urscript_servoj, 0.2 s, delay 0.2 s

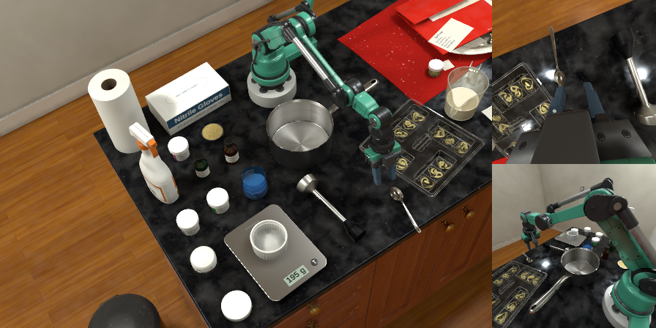R joints -4 46 111 -4 74 14, 479 22 97, 28 -5 -96, -16 -99 1, 29. Camera 1038 -574 1314, -53 23 -82, 52 85 -10
servoj([-0.0716, 0.8083, 1.9455, -0.0728, 1.2956, 0.2387])
rq_move(158)

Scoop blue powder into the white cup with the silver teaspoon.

servoj([-0.1300, 1.2326, 1.8360, -0.1116, 1.2485, 0.3370])
